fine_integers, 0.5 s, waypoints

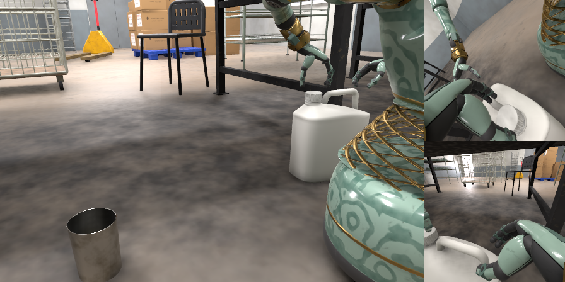R 398 -238 283, 5 71 -70, 100 -7 0, 42, tips 13 12 105, 18 67 106, 3 67 105. L 410 -55 301, 0 0 -100, 34 94 0, 62, tips 13 -2 105, 18 -77 106, 4 -76 105. Camera -294 619 457, 85 -41 -33, -44 -90 -2
39762,-23793,28300,-18258,-17043,-7588,4212,1300,1212,10466,1779,6675,10556,345,6692,10495,41033,-5480,30070,-5424,-30927,-5,6186,1272,-203,10468,1773,-7659,10559,356,-7640,10526

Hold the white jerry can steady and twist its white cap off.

39906,-23143,27459,-18256,-17040,-7592,3219,1301,2131,10365,1779,6069,10456,345,6492,10495,41139,-5486,29107,-5423,-30925,-13,5574,1272,-903,10468,1773,-7359,10559,356,-7434,10526
